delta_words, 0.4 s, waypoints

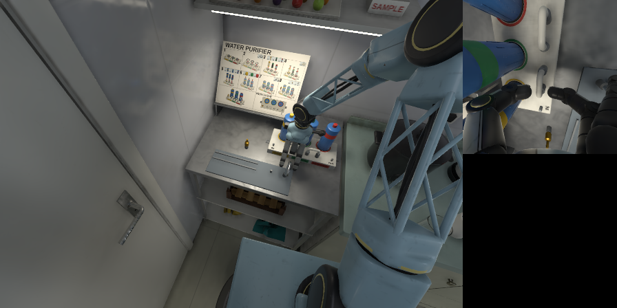R 298 788 633, 8 98 19, -33 20 -92, 28, tips 0 -27 158, 30 124 157, 0 24 160, -30 124 157. Base. Camera 1674, 0 81 59, 100 0 0

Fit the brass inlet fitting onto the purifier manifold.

R left 8 up 97 away 1 cw 2t500499500i500501500m500500500r500501499 B500500500
